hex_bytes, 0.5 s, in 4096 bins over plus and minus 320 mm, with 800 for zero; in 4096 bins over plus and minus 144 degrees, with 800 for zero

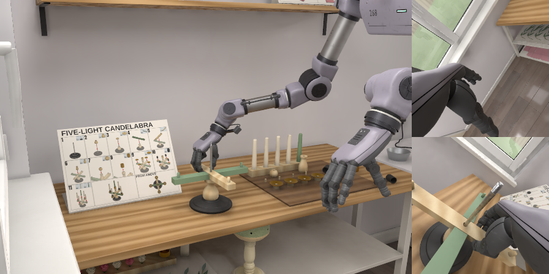R 4 493 1387, 3 100 -5, -89 0 -46, 24, tips 15 28 124, 22 67 125, 5 67 125, -12 43 55, -28 40 50. L 295 315 731, 17 97 -14, 98 -16 13, 96, tips 15 12 123, 26 -105 124, 5 -106 125, -16 -106 122, -40 -102 103. Base. Camera 618, 0 26 97, 100 0 0

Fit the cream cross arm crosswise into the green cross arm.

800800800800800800BB47E773A84C80686B820800866826800800800800800800800800800800800800000800800800800800800800800800800800800800800800800800800
